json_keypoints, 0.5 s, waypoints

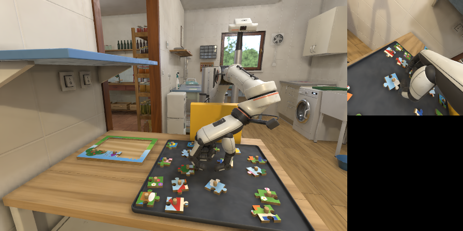R 788 -39 49, 1 -6 -100, 16 -99 6, 10, tips 24 44 155, 25 89 156, 8 61 105, -14 57 94, -31 55 85. Base. Camera 1304 -63 377, -95 -18 -26, -18 98 -1
{"arm": {"points": [787.6, -31.3, 169.1, 786.0, -24.3, 48.4, 790.7, -53.6, 50.3], "thumb": [24.0, 44.2, 154.6], "index": [25.1, 88.9, 156.3], "middle": [8.4, 61.5, 105.5], "ring": [-13.9, 56.8, 94.0], "little": [-30.6, 55.4, 84.5]}, "base": [0.0, 0.0, 0.000]}

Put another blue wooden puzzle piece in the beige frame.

{"arm": {"points": [791.1, -18.9, 154.3, 789.6, -11.0, 33.6, 795.1, -40.5, 35.3], "thumb": [24.0, 43.7, 154.3], "index": [25.0, 88.8, 156.2], "middle": [8.8, 62.2, 105.0], "ring": [-13.9, 56.8, 93.3], "little": [-30.4, 55.3, 84.6]}, "base": [-0.2, -0.2, 0.000]}
